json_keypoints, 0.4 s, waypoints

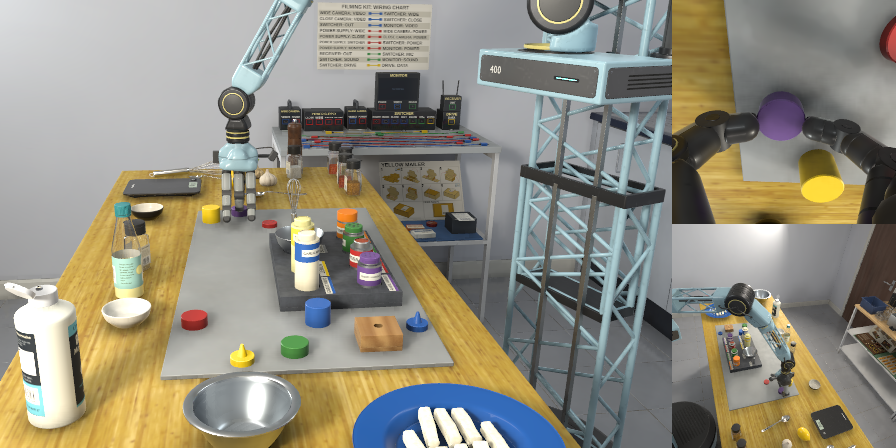R 605 -518 931, 0 0 -100, 37 93 0, 37, tips 0 -34 158, 30 124 157, 0 27 161, -30 121 160. Base. Camera 1219 1116 1455, -46 -83 -31, -88 48 2
{"arm": {"points": [604.9, -518.4, 1050.9, 594.4, -544.8, 930.8, 615.4, -491.6, 930.9], "thumb": [0.0, -34.0, 158.3], "index": [30.3, 124.5, 157.0], "middle": [0.0, 26.5, 160.9], "ring": [-30.3, 121.1, 160.2]}, "base": [0.0, 0.0, 0.000]}

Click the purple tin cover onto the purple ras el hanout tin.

{"arm": {"points": [605.2, -517.6, 1053.0, 597.4, -537.1, 933.0, 613.0, -497.6, 933.1], "thumb": [0.0, -26.6, 156.3], "index": [30.3, 114.7, 164.7], "middle": [0.0, 17.9, 156.6], "ring": [-30.3, 111.8, 167.4]}, "base": [0.1, 0.0, 0.000]}
